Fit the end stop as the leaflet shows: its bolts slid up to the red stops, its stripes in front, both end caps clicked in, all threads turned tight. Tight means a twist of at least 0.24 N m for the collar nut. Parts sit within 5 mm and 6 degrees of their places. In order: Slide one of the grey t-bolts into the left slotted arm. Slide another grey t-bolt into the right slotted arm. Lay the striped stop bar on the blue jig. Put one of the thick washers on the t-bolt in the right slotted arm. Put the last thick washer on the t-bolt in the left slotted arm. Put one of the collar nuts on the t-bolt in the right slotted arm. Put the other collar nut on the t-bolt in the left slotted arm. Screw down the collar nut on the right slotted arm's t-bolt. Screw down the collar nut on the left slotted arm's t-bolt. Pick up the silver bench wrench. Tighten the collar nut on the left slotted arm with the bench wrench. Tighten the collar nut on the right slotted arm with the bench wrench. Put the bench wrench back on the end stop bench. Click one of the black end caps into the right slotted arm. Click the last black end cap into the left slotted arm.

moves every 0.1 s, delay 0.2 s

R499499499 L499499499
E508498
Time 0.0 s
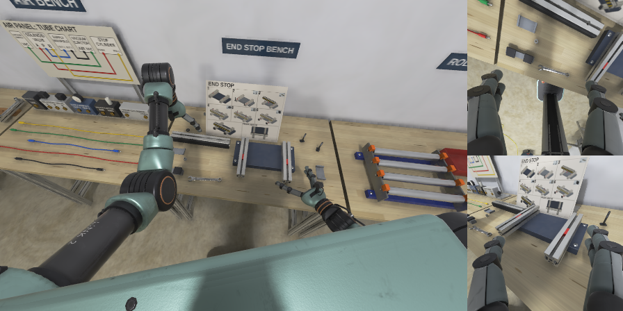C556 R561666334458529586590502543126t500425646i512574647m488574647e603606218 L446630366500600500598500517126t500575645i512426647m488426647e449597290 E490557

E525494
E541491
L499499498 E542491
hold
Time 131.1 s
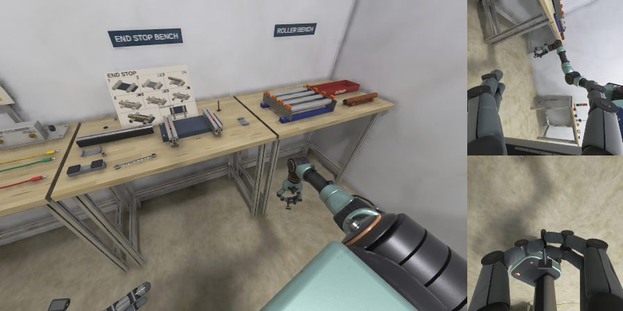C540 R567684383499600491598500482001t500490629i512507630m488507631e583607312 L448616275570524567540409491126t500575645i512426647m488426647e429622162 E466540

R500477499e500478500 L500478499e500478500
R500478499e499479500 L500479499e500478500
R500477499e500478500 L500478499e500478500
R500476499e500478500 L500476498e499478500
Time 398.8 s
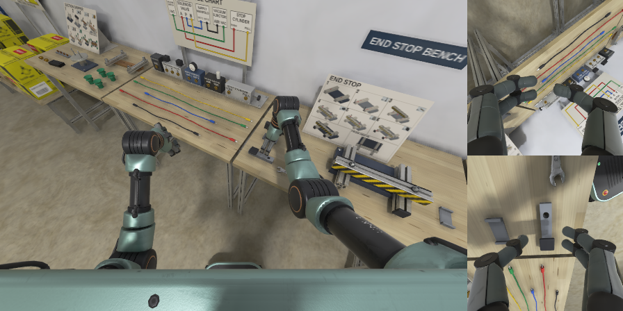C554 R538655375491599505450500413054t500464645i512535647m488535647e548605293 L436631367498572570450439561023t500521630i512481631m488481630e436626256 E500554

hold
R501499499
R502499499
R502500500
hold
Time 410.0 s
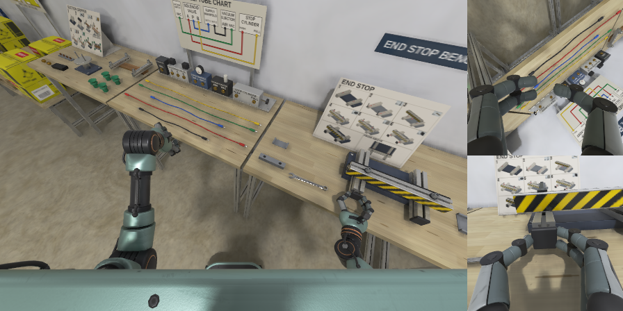C554 R620666320550512586586500450034t500473645i512524646m488524646e590614204 L436631368498572570450439561023t500521630i512481631m488481630e436626257 E500554

R502499503
R501499502
hold
hold
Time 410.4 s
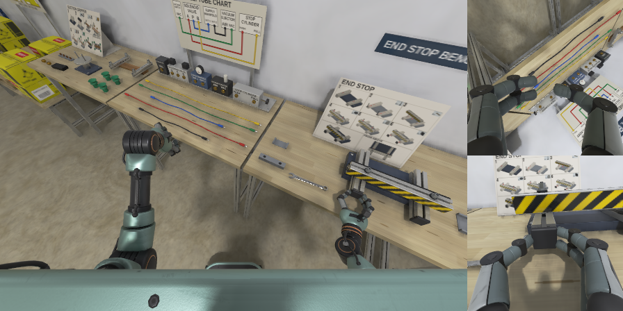C554 R621666321550512586586501450034t500473645i512524646m488524646e590615205 L436631368498572570450439561023t500521630i512481631m488481630e436626257 E500554

R500498499
hold
hold
R500499500
R501499502
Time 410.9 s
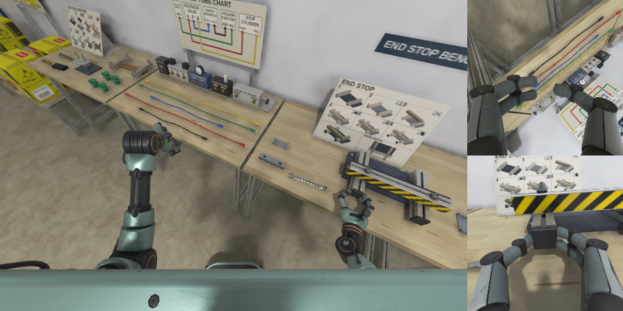C554 R621666322550512586586500450034t500473645i512524646m488524646e591614205 L436631368498572570450439561023t500521630i512481631m488481630e436626257 E500554

R502499504
R503499505
R504499506
R504499506
R504499506
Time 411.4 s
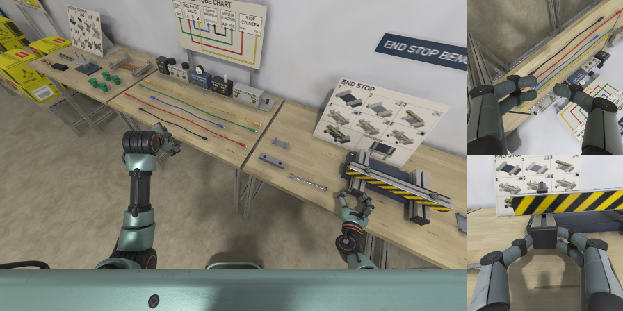C554 R622666323550512586586500450034t500473645i512524646m488524646e591615207 L436631368498572570450439561023t500521630i512481631m488481630e437626257 E500554

hold
R504499506
R504499507
hold
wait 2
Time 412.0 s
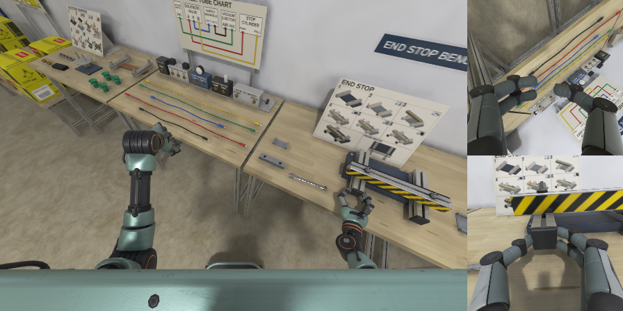C554 R622666324550512586586500450033t500473645i512524646m488524646e592615208 L436631368498572570450439561023t500521630i512481631m488481630e437626258 E500554

R503499505
R502499502
R500499500
R499499498
R498499496
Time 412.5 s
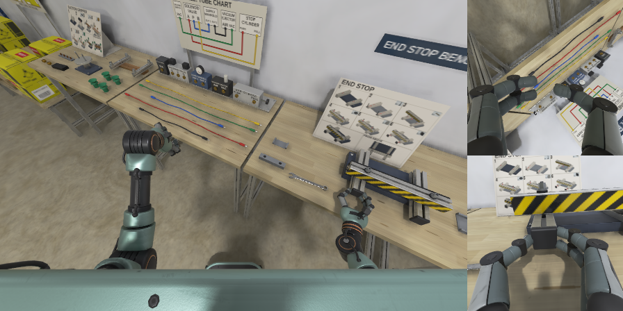C554 R622666323550512586586500450034t500473645i512524646m488524646e591615206 L436631368498572570450439561023t500521630i512481631m488481630e436626257 E500554

R498499496
R498499496
hold
hold
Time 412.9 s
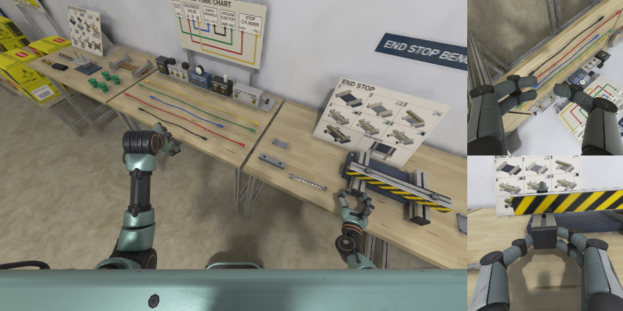C554 R621666322550512586586500450034t500473645i512524646m488524646e590615205 L436631368498572570450439561023t500521630i512481631m488481630e436626256 E500554

R499498498
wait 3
R498499496t500517494i500486496m500487496
R497499495500500501500t500503500i500498500m500498500
Rt500499500i500501500m500501500
R497499495500500500500t500498500i500502500m500502500
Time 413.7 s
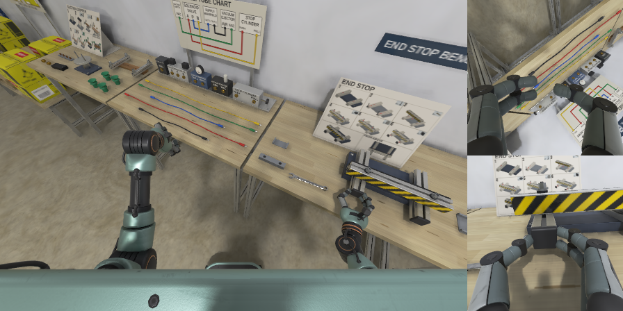C554 R621666322550513586586501450036t500472645i512525647m488526647e590615205 L436631368498572570450439561023t500521630i512481631m488481630e436626256 E500554

R495498491t500497499i500503499m500503499
R492497486t500494500i500507500m500507500
R488495479498500500500i500507500m500507500
R486491475497500501500
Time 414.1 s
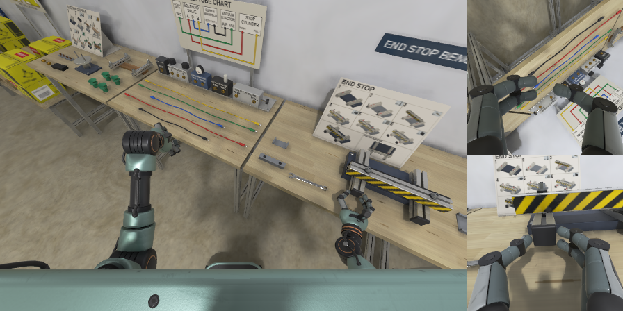C554 R620665319550513586586501449042t500469645i512528646m488529646e590614203 L436631368498572570450439561023t500521630i512481631m488481630e436626257 E500554

R487485476495500503500
R489480480493500504500
R490478483492500505500
R490477484491500506500
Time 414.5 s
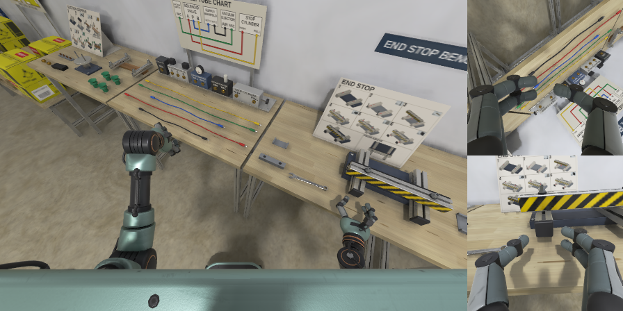C554 R614659309549522584586500449051t500465645i512533647m488534646e593606194 L436631368498572570450439561023t500521630i512481631m488481630e436626257 E500554

R489472480489500507500
R487469478488500507500
R488475481489500506500
R492484487493500504500
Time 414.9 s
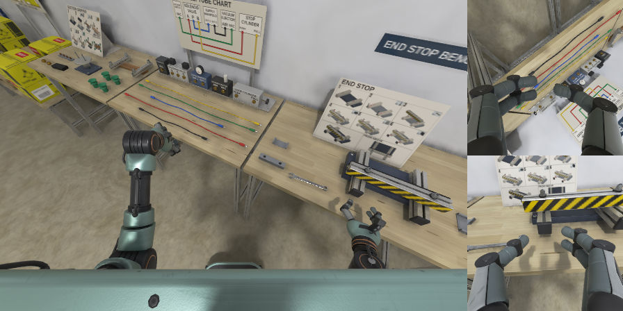C554 R610650302547538580586501449051t500465645i512533647m488534646e609590191 L436631368498572570450439561023t500521630i512481631m488481630e436626257 E500554

R497492494497501502500
hold
hold
R499499498
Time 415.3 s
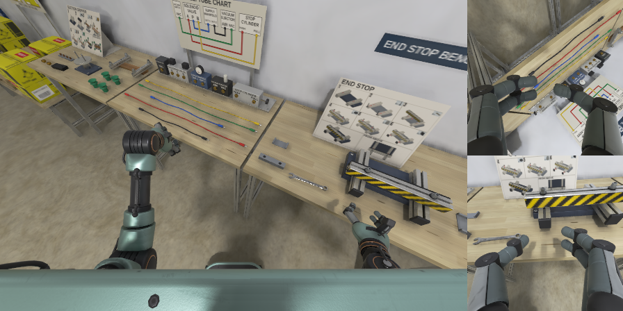C554 R608646299545545577586501449051t500465645i512533647m488534646e618581195 L436632368498572570450439561023t500521630i512481631m488481630e436626257 E500554

hold
hold
hold
hold
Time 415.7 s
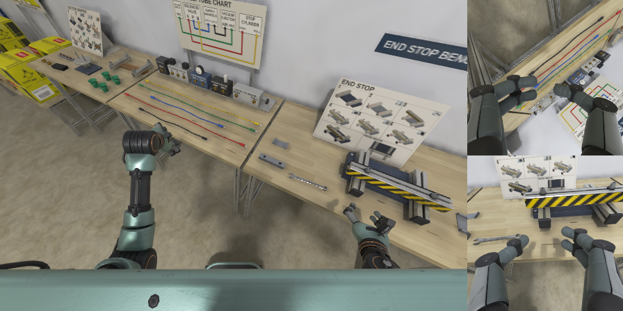C554 R608646299545545577586501449051t500465645i512533647m488534646e618581195 L436631368498572570450439561023t500521630i512481631m488481630e436626257 E500554

hold
hold
hold
hold
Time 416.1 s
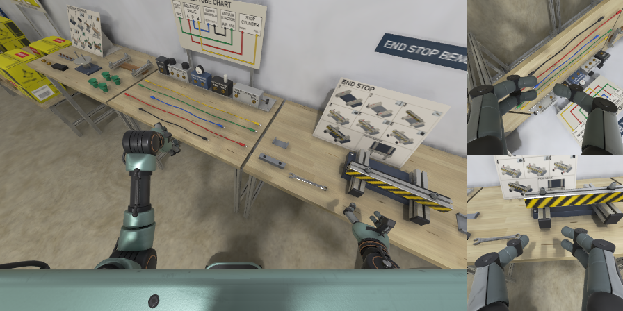C554 R608646299545545577586501449051t500465645i512533647m488534646e618581195 L436631368498572570450439561023t500521630i512481631m488481630e436626257 E500554

hold
hold
hold
hold
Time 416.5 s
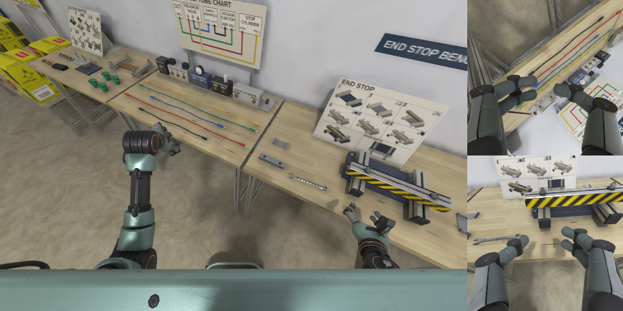C554 R608646299545545577586501449051t500465645i512533647m488534646e618581195 L436631368498572570450439561023t500521630i512481631m488481630e436626257 E500554

done
